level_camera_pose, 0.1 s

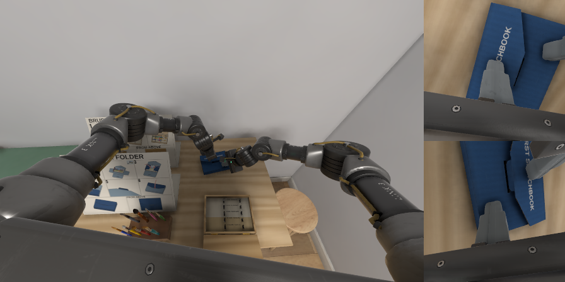R 68 686 416, -42 85 32, -28 -46 84, 0. L 8 676 467, 24 94 24, 32 16 -94, 0. Base. Camera 1503, 0 76 65, 100 0 0
R517672354458585532472454584000 L502669367524594524532516406000 B500500500

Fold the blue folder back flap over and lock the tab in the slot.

R518675353459586530471456585000
